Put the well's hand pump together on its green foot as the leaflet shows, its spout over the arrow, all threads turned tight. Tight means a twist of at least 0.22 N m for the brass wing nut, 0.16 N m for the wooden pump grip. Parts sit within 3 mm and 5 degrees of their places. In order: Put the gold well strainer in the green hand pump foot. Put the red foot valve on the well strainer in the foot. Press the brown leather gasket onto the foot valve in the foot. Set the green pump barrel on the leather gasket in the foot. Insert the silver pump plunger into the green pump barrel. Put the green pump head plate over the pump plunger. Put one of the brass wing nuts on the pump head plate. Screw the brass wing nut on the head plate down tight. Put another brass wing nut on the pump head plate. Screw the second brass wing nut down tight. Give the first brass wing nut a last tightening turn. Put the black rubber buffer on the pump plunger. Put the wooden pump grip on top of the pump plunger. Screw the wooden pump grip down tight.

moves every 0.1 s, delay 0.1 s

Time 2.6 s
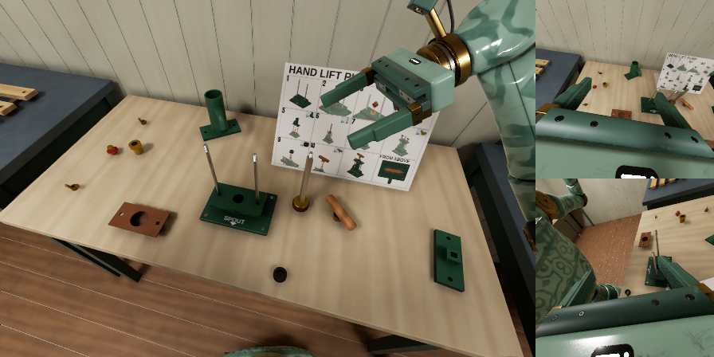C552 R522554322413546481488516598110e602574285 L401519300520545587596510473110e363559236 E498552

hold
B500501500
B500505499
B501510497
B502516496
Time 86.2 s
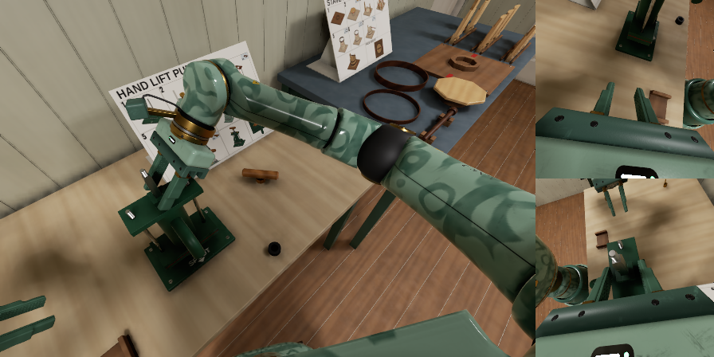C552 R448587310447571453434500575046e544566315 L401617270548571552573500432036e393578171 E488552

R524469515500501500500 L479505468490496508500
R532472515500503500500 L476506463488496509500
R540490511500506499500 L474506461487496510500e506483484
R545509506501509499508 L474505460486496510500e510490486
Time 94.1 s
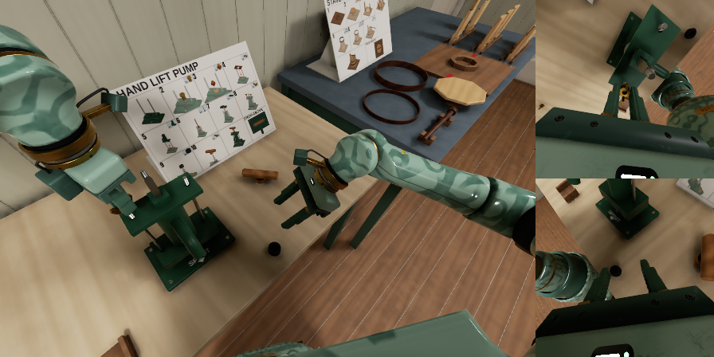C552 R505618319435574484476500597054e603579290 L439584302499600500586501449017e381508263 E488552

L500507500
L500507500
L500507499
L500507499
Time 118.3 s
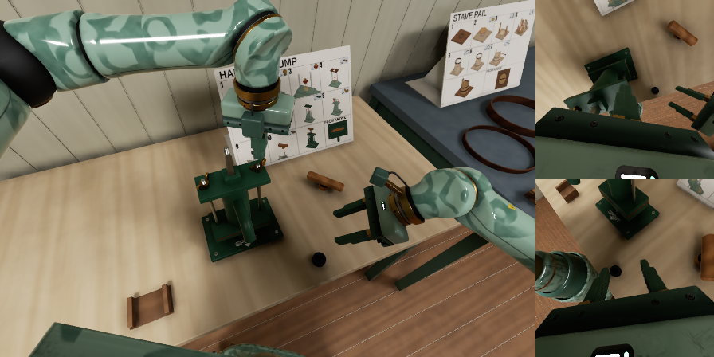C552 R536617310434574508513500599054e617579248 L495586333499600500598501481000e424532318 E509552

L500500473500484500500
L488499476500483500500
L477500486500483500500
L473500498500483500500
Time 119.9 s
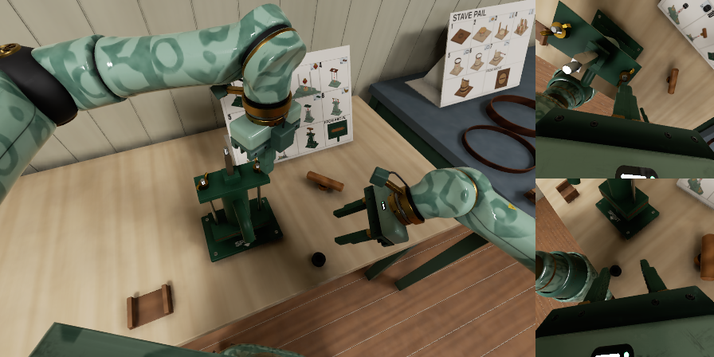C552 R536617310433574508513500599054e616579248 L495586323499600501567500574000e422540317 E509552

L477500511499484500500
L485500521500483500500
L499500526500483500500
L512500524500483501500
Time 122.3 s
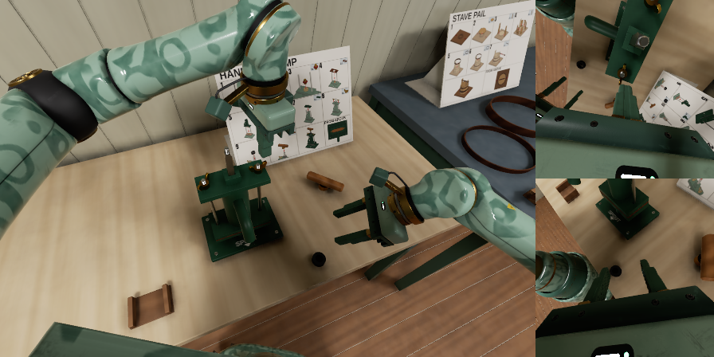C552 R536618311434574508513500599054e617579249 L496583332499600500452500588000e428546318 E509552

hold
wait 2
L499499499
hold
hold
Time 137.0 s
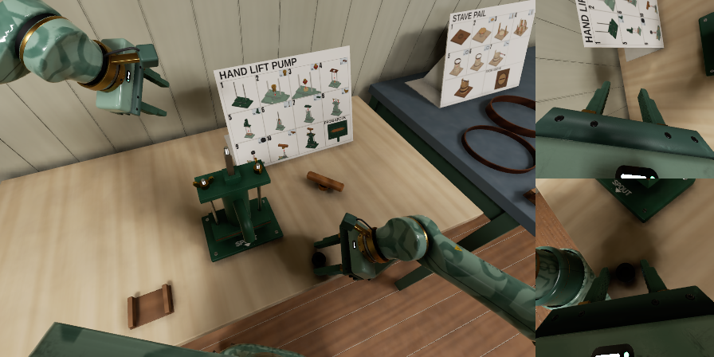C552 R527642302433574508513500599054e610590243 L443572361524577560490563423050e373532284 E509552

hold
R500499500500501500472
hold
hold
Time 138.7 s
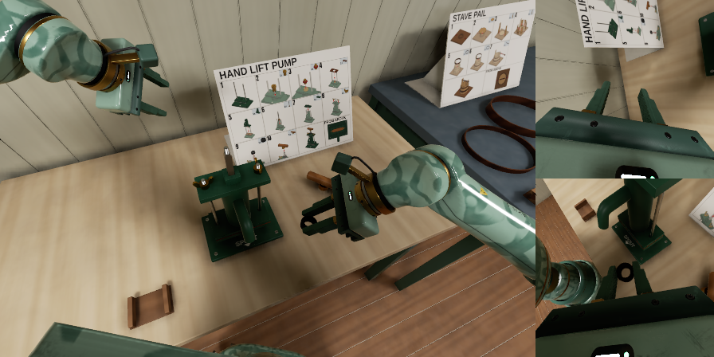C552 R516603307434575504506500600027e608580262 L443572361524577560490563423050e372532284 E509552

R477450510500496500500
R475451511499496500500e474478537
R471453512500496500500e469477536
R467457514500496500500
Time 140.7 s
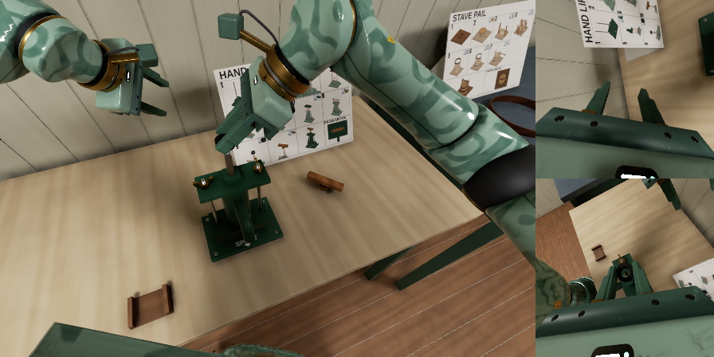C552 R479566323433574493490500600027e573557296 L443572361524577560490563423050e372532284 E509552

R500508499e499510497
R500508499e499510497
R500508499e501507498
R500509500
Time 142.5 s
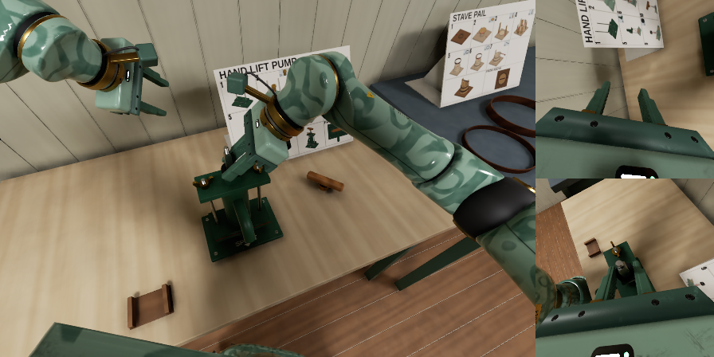C552 R479583323433574493490500600029e574568292 L443572361524577560490563423050e372532284 E509552

hold
R500499499
hold
hold
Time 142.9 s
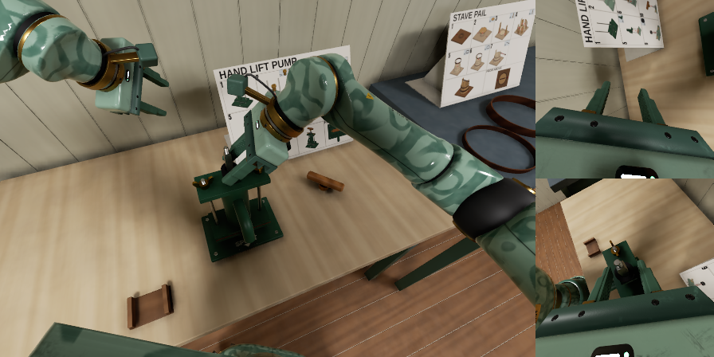C552 R479584323433574493490500600044e574568291 L443572361524577560490563423050e372532284 E509552

hold
R509485501
R519472502
R530469504500502498500
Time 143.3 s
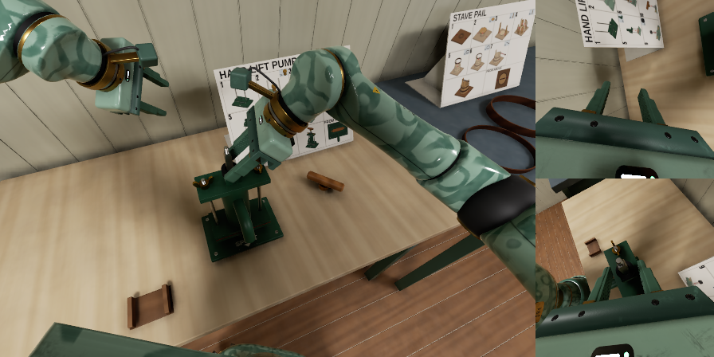C552 R481580323433574494490500600044e575567291 L443572361524577560490563423050e373532284 E509552

R539476507499503496500
R545495512498506492500e525486495
R547517515497508489506
R547529515497509488500
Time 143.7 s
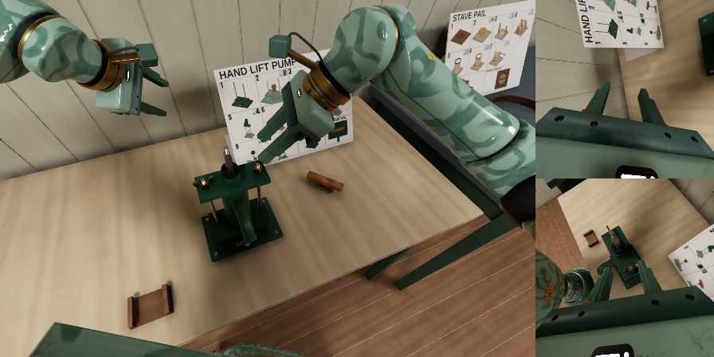C552 R498574327439579497497502600044e585560291 L443572361524577560490563423050e372532284 E509552

R547532515497509487500
R548532516498509487500
R548531516498509487500
R547531515498509487500
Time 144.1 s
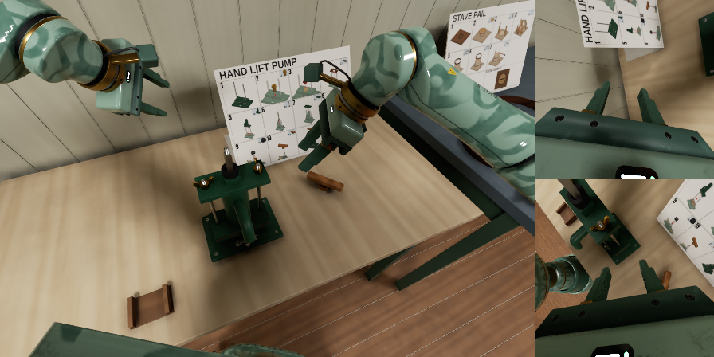C552 R518588334454589501511505599050e594558287 L443572361524577560490563423050e373532284 E509552

R547530515497509487500
R547530515497509488500
R547530515498510488500e507502495
R547530514498510487500
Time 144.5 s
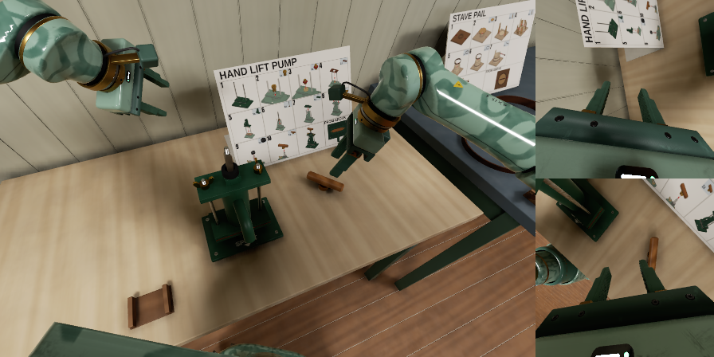C552 R540602342472596502528506596050e600557284 L443572361524577560490563423050e372532284 E509552

R547530514498509487500
R547529515498509487500
R546529514498509487500
R543527513498508488500
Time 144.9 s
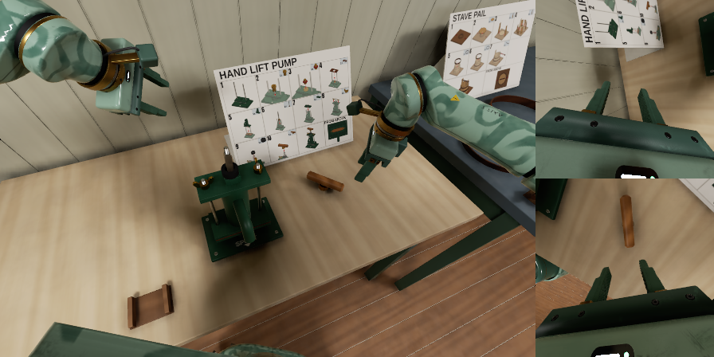C552 R558614347488599501540504592050e601557283 L443572361524577560490563423050e372532284 E509552

R537523511499507490500
R522513507500505494500
R507504502500502497500
hold
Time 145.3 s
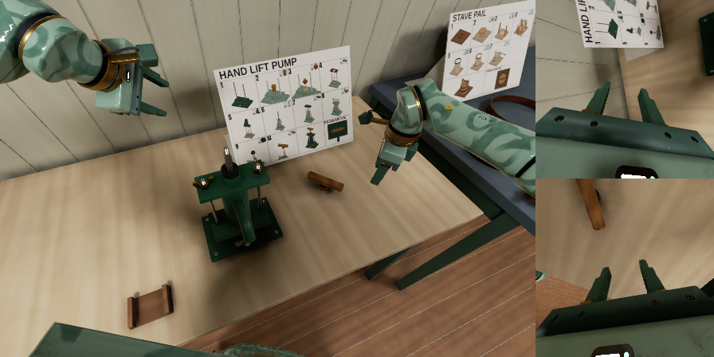C552 R571622351500600499548500588050e598557285 L443572361524577560490563423050e372532284 E509552

hold
hold
hold
B500503500
B501513500
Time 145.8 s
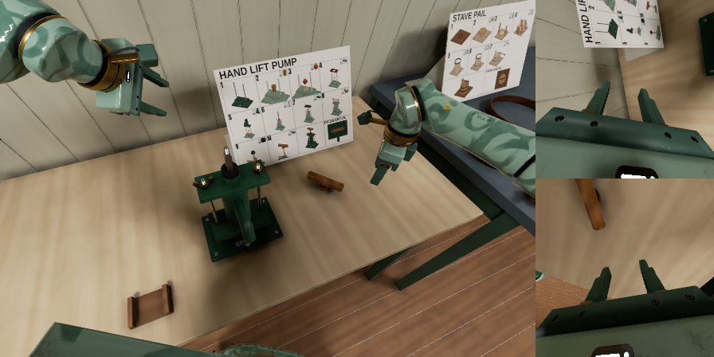C552 R571621351500600500548500588050e598557285 L443572361524577560490563423050e372532284 E509552

B501526500
B501537500
R497499500 B502545500
B502548500
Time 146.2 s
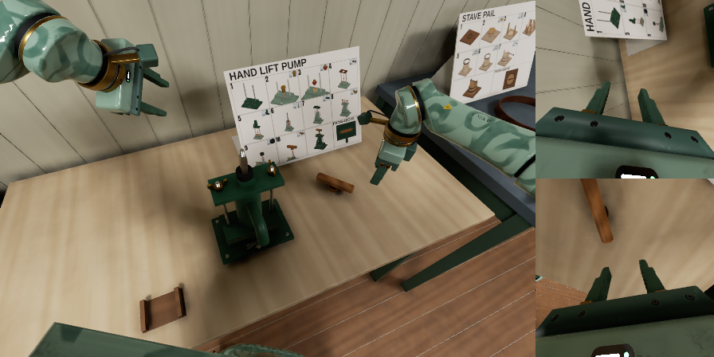C552 R571622351500600500548500588050e598557285 L443572361524577560489563423050e372532284 E509552

B502544500
B502536500
B501525500
B500512500
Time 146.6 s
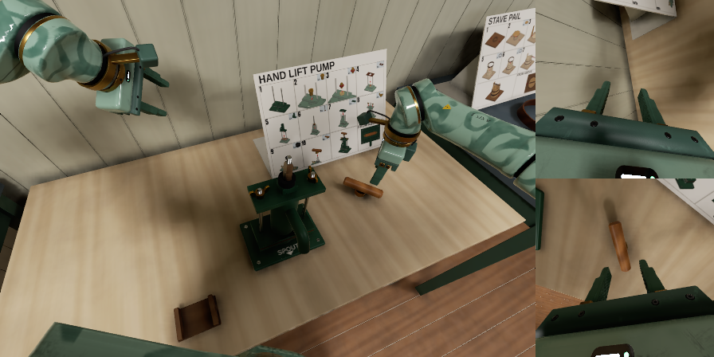C552 R571621351501600500548500588050e599557285 L443572361524577560490563423050e373532284 E509552

hold
hold
hold
hold
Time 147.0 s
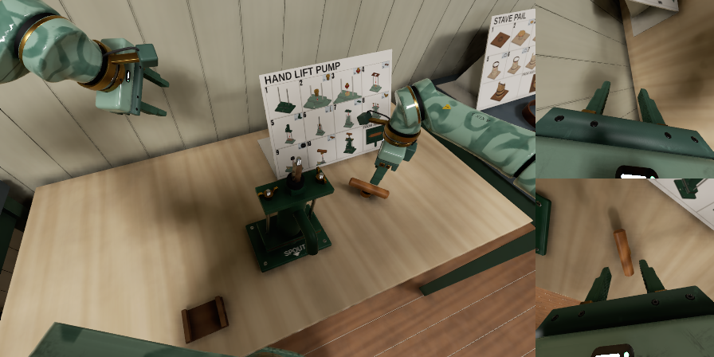C552 R571622351500600500548500588050e598557285 L443572361524577560489563423050e372532284 E509552

hold
hold
hold
hold
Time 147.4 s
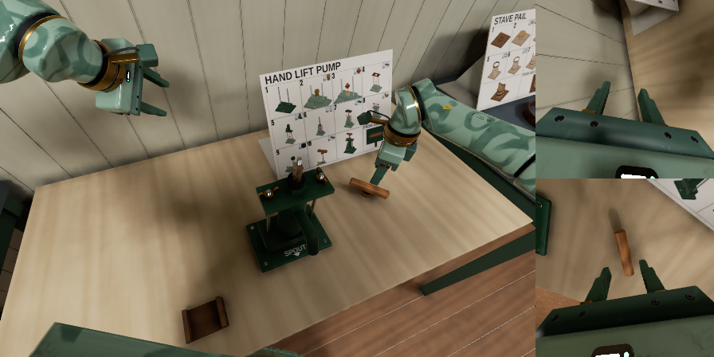C552 R571622351500600500548500588050e598557285 L443572361524577560489563423050e372532284 E509552

R500499499
hold
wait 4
R499500499
hold
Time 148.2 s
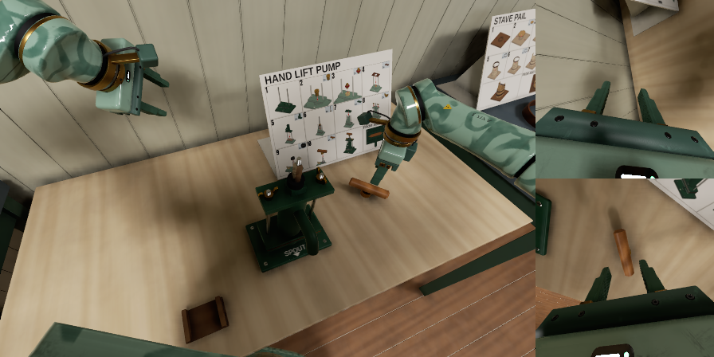C552 R571621351500600500548500588050e598557285 L443572361524577560490563423050e372532284 E509552

hold
hold
R500513500
R500526501
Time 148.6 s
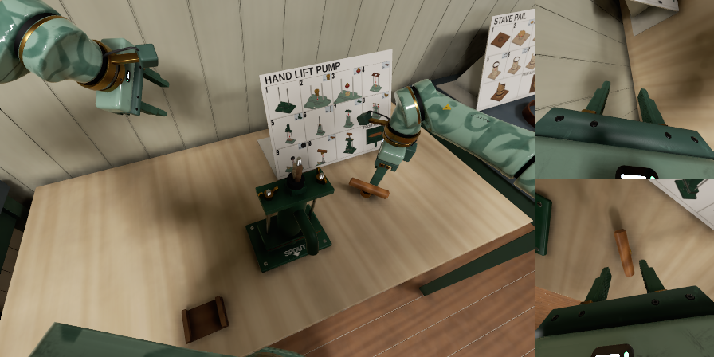C552 R571623351500600500548500588050e598558285 L443572361524577560490563423050e372532284 E509552

R500532500
R499528500
R500524500501501500500
R500519500
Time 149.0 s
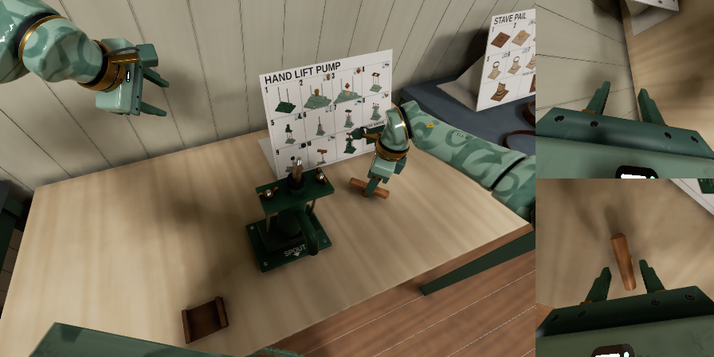C552 R570635351500600499548500588050e594563285 L443572361524577560490563423050e372532284 E509552

R500511500
R500504499
hold
hold
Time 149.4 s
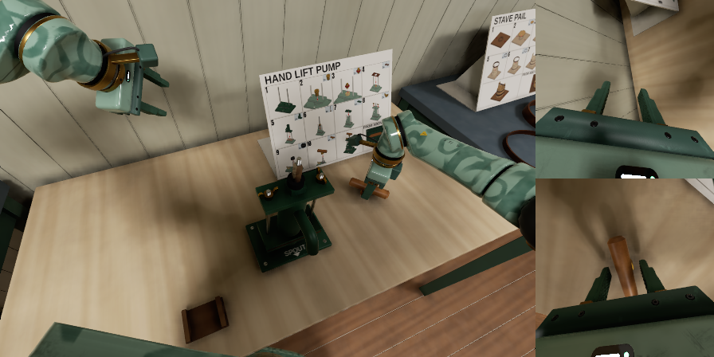C552 R570639351500600500549500587050e593566285 L443572361524577560490563423050e372532284 E509552

R500499500500500500460
R500499500500500500460
R500499500500500500463
hold
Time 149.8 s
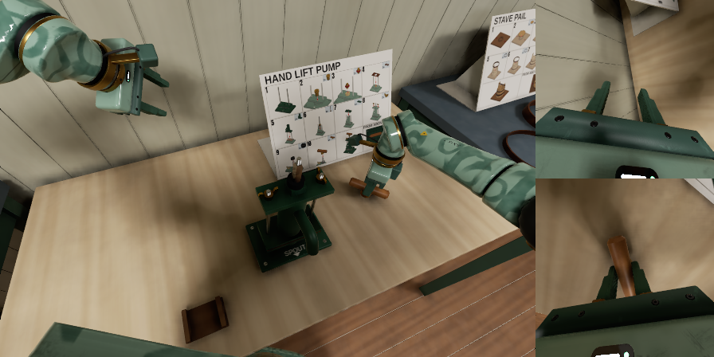C552 R571639351500600500549500587025e593566285 L443572361524577560490563423050e372532284 E509552

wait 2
R499484499500499500500
R497467498500498500500
R491455495500496500500
R484450491500493500500
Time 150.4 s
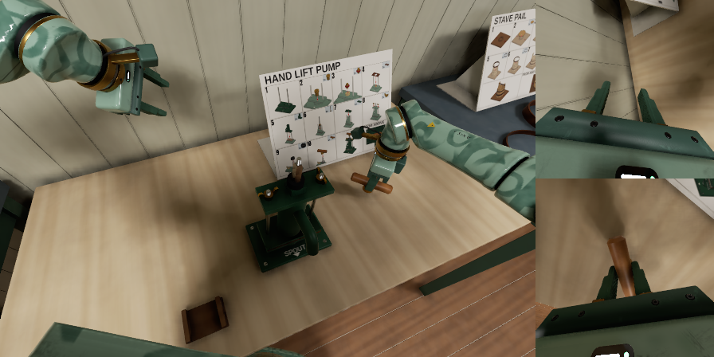C552 R570630351500600500547499588025e595563285 L443572361524577560489563423050e372532284 E509552

R479448488499490500500
R477450486499488501500
R476451485499488501500e504477503
R476450485499488500500e501477504
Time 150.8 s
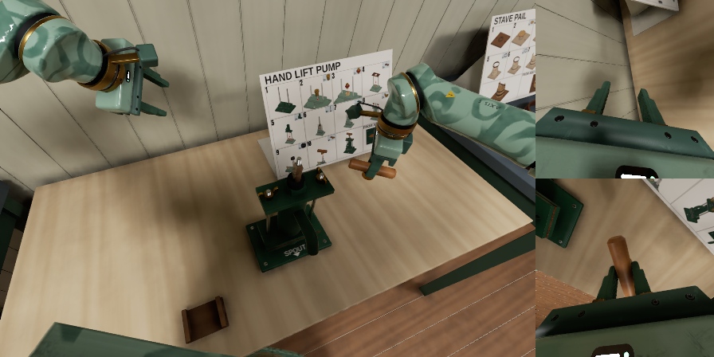C552 R561609346500600501533499594025e600552285 L443572361524577560490563423050e373532284 E509552

R475450486499488500500
R474450486499488500500
R474451485500488500500
R473452484500488500500
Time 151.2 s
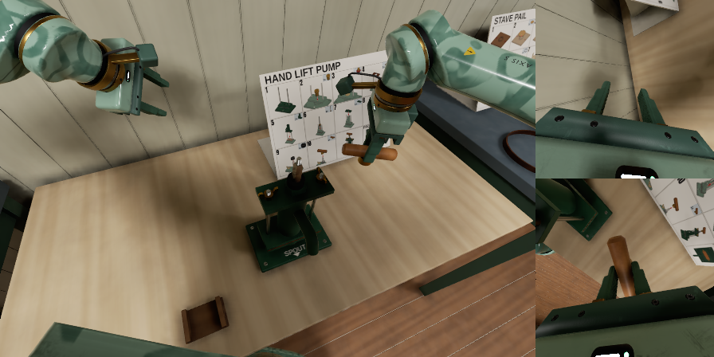C552 R551589340500600500516500599025e600541287 L443572361524577560490563423050e372532284 E509552

R470454482499487500500
R466457481499487500500
R463462479500487500500
R461466477500488500500
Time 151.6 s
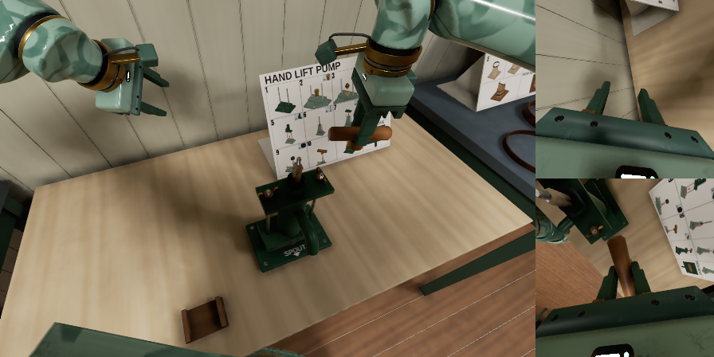C552 R538571332501600500498500600025e595529290 L443572361524577560490563423050e372532284 E509552

R459470475500488500500
R457474474499488500500e473487509
R458479476499489501500
R463486479500490501500
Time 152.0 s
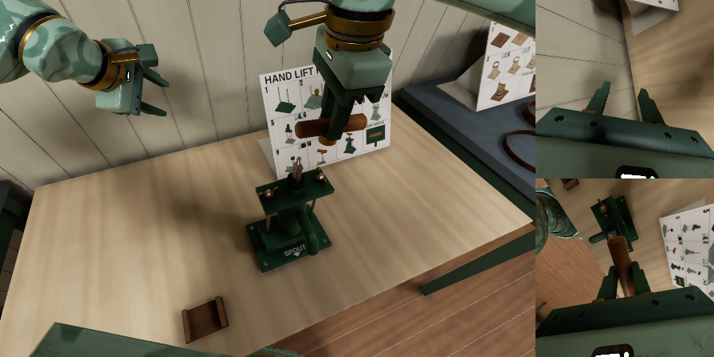C552 R518558321501600500478500598025e582520294 L443572361524577560490563423050e373532284 E509552

R475500485500493500500
R488512492500496500500
R497512497
R500505499
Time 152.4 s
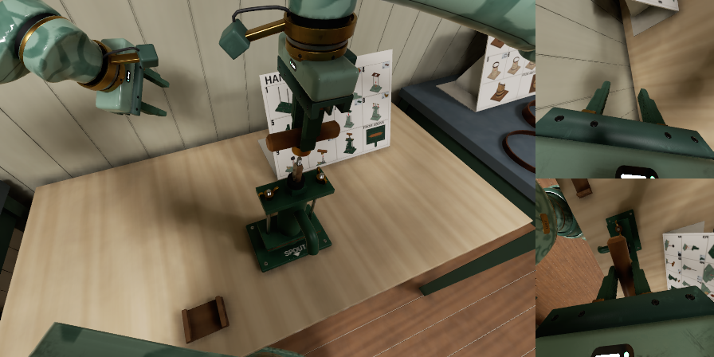C552 R511560317501600500471500596025e577521296 L443572361524577560490563423050e373532284 E509552

hold
hold
R500503500
R500508500501500501500
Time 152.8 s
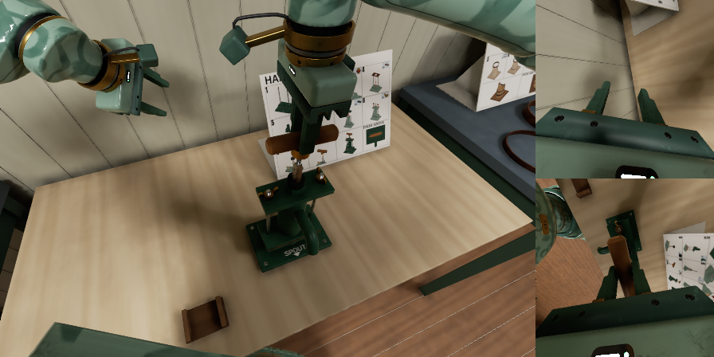C552 R511561317501600500472500596025e578522296 L443572361524577560490563423050e373532284 E509552

R500510500
R500508499
R500507499
R500507499
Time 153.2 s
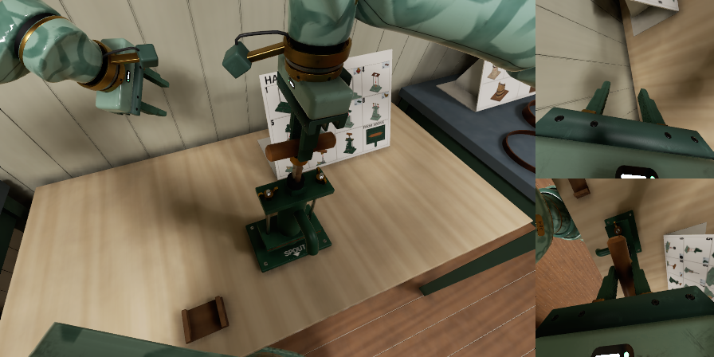C552 R511565317500600501472499596025e578524296 L443572361524577560490563423050e372532284 E509552

hold
hold
hold
R500501500499523500500
R500501500499546500500e499514502
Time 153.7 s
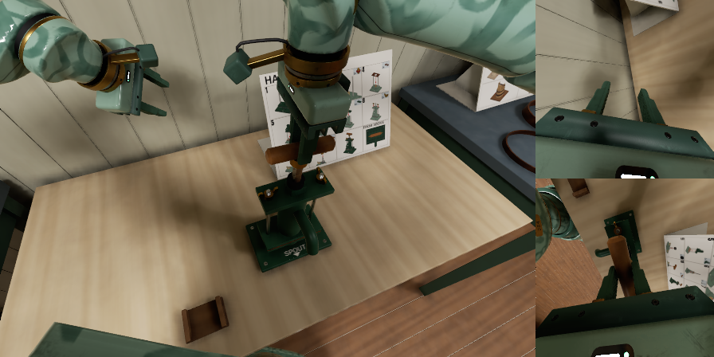C552 R511566317500600501472499596025e579526296 L443572361524577560490563423050e372532284 E509552

R500501499500556500500
R500501499500557500500
R499501499499557501500
R499501499499557501500
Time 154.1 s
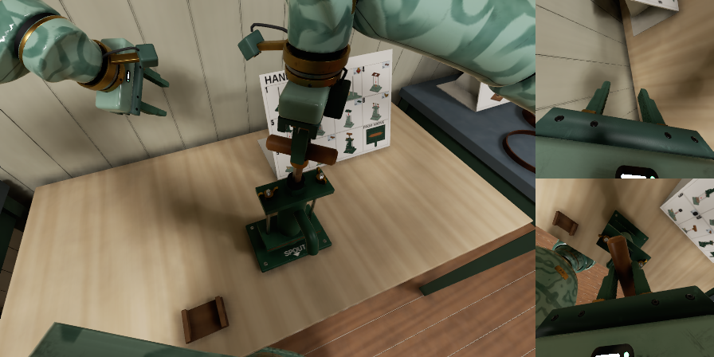C552 R511566317500600501544499590025e578530297 L443572361524577560489563423050e372532284 E509552

R499500499499557500500e500505500
R499500499499557500500e500500500
R499500499499556500500e501500500
R499501499499552500513e501501500
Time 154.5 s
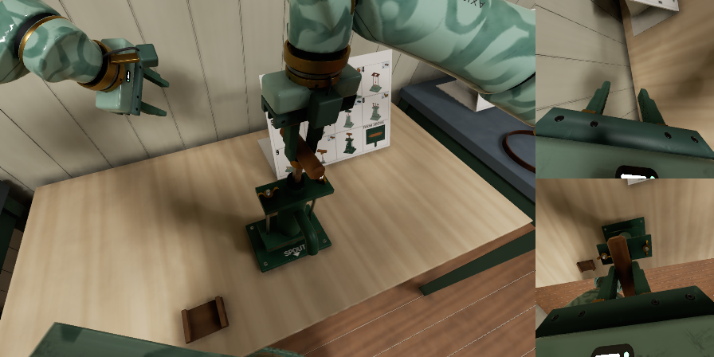C552 R511566317500600500596500528025e577533297 L443572361524577560490563423050e372532284 E509552

R499501499500533500500
R499500499500512500500
R500499499
R501496499
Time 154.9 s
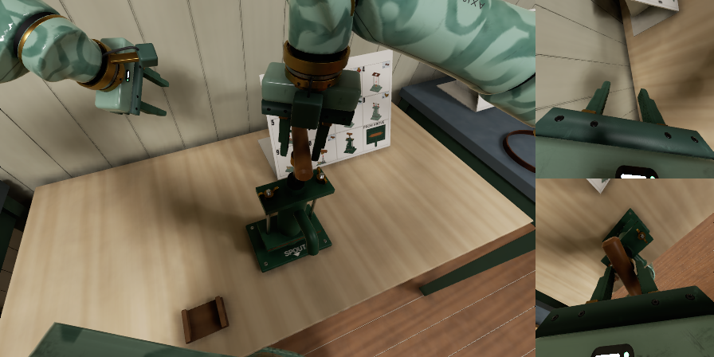C552 R511567317500600500598500478038e577533297 L443572361524577560490563423050e373532284 E509552

R500483500500500500500
R499470502
R496475504
R491489508500500500462
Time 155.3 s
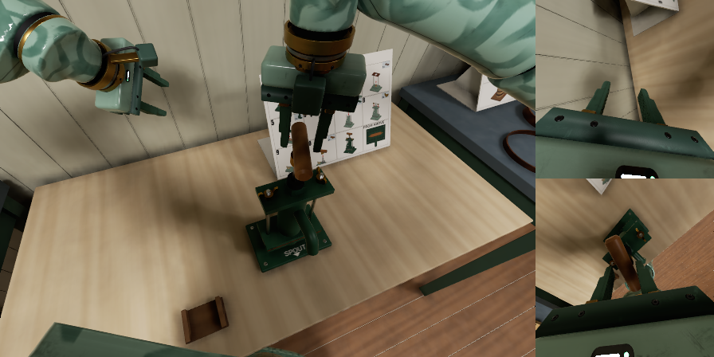C552 R510558318499600500598501478038e576526297 L443572361524577560490563423050e372532284 E509552

R484499515
R479502519
R485502513
R494503504
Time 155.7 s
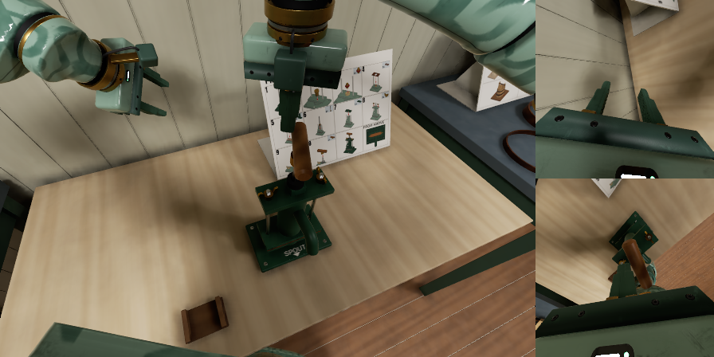C552 R504558323500600500598500478000e569525298 L443572361524577560490563423050e372532284 E509552

R500514500
R500525499
R500519500
R500507500
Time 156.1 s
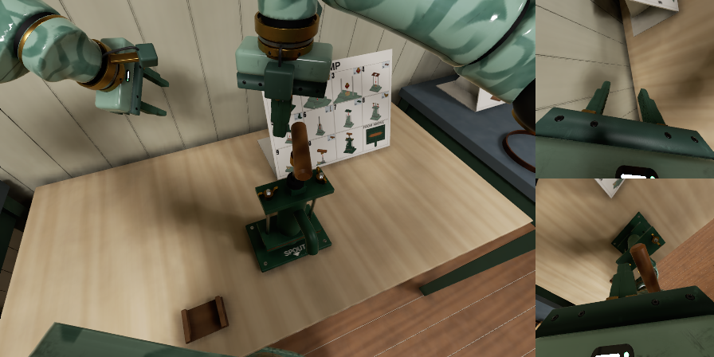C552 R503563324500600500598500478000e568528299 L443572361524577560489563423050e372532284 E509552

hold
hold
R520500507500501500500
R539500511
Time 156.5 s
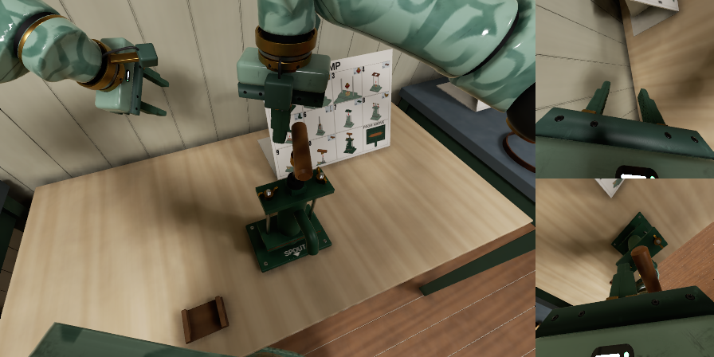C552 R503565325500600500598501478000e571530299 L443572361524577560490563423050e373532284 E509552

R545500496500502500500
R539500475500502500500e541509488
R519499459500502500500
R497499453500502500500
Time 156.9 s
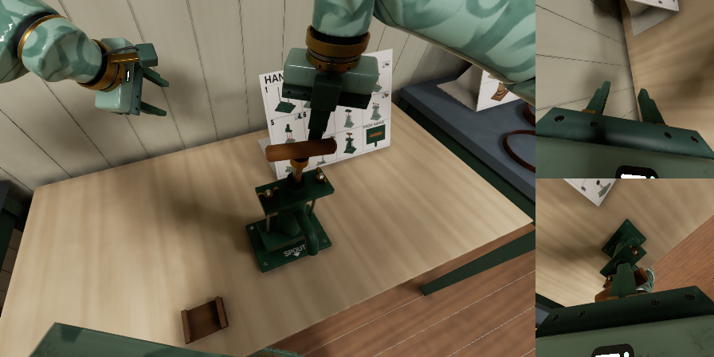C552 R519566322499600500597501476000e583531295 L443572361524577560489563423050e372532284 E509552

R474499461499502499500
R459499477499502499500e467496511
R454500501499502500500
R459500523
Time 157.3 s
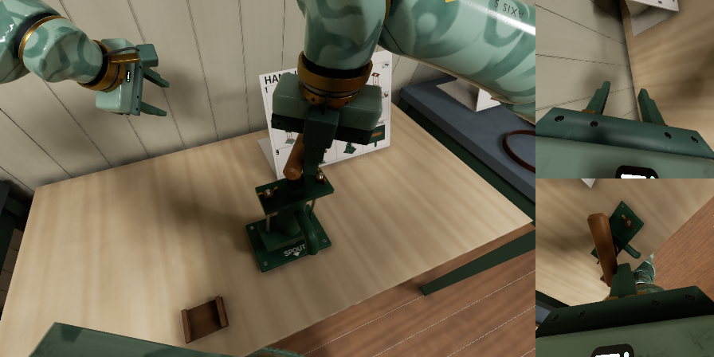C552 R511566308500600501596501472000e579533297 L443572361524577560490563423050e372532284 E509552

R479500540500502501500
R501500546500502500500
R525500539500502501500
R541500523501502501500
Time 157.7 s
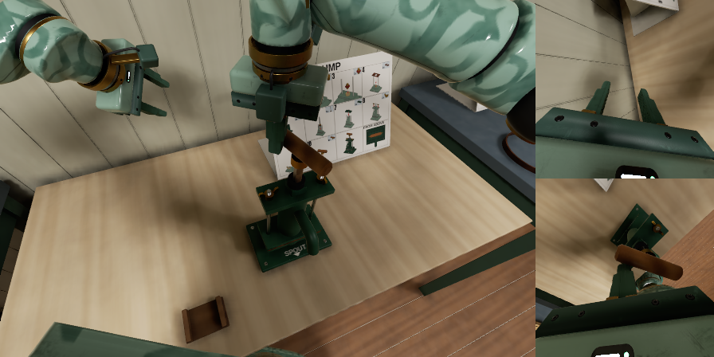C552 R502566322500600499595500470000e568529299 L443572361524577560490563423050e373532284 E509552

R546500499501502500500
R541500477501502500500
R522499460500502500500
R500499453500502500500e510511497
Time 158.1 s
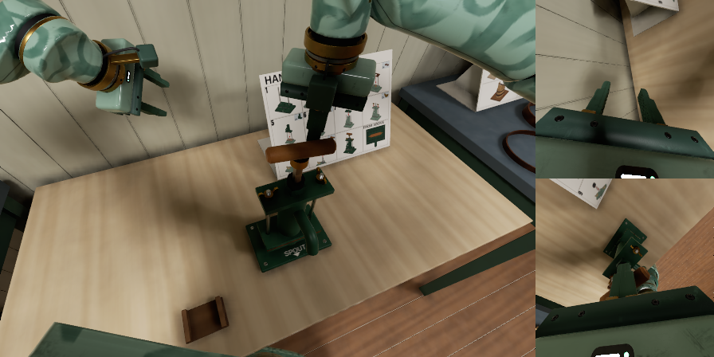C552 R519566323499600500594501467000e583530295 L443572361524577560490563423050e372532284 E509552

R476499460499502499500
R460499475499502499500
R454500499499502500500
R458500520500502500500
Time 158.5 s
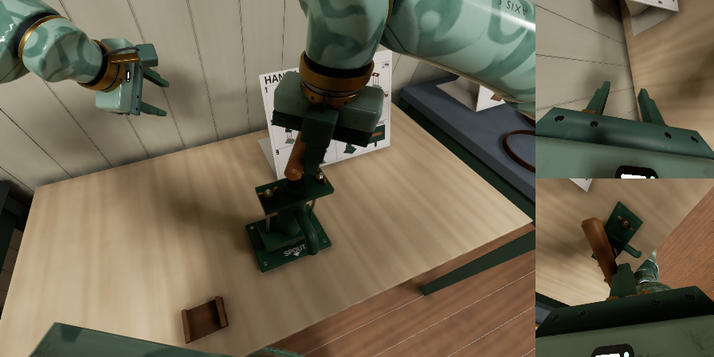C552 R509566308499600500593501464000e575532298 L443572361524577560490563423050e372532284 E509552

R477500538500502500500
R499501546500502501500
R523501541501502501500
R540500526501502501500
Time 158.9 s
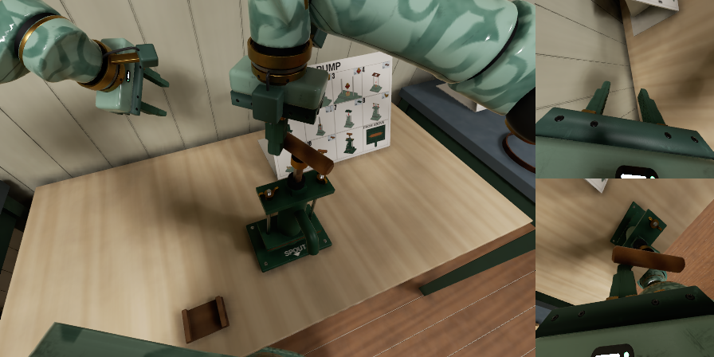C552 R502566321500600499592500461000e568530299 L443572361524577560490563423050e373532284 E509552

R546499501501502500500
R542499478501502500500e543508488
R524499461500502500500
R503500453499502500500
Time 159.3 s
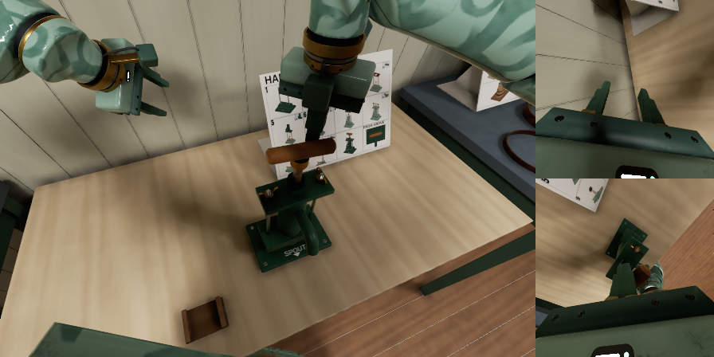C552 R520566321499600501591502458000e586532294 L443572361524577560490563423050e372532284 E509552

R478500459499502499500
R461499473499502499500
R454499496499502500500
R457500519500502500500
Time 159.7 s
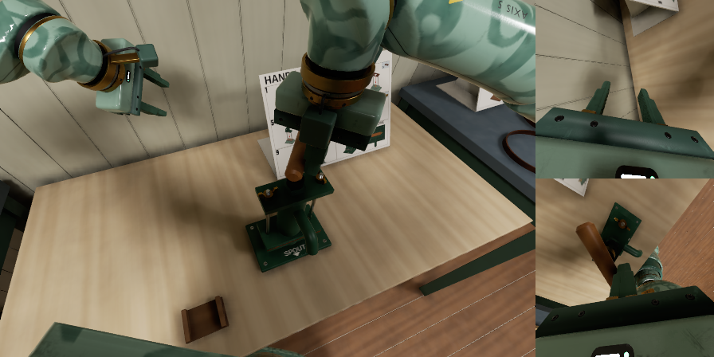C552 R512566308499600500590501456000e580533296 L443572361524577560489563423050e372532284 E509552

R475501537500502500500
R496501546
R521500541501502501500e510499498
R539500527501502501500
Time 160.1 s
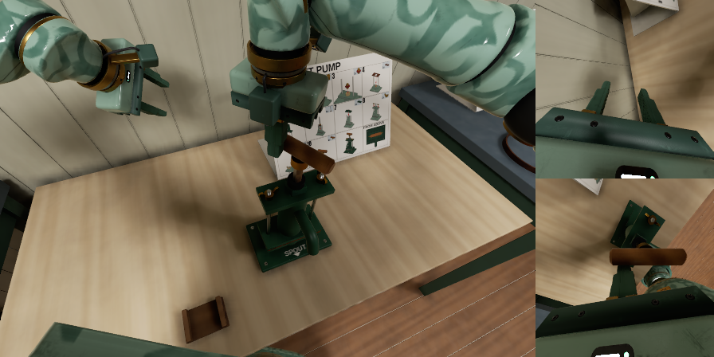C552 R502567323500600499588500453000e569530299 L443572361524577560490563423050e373532284 E509552

R547500504501502501500
R543500481500502500500
R526499462500502500500
R505499453500502500500
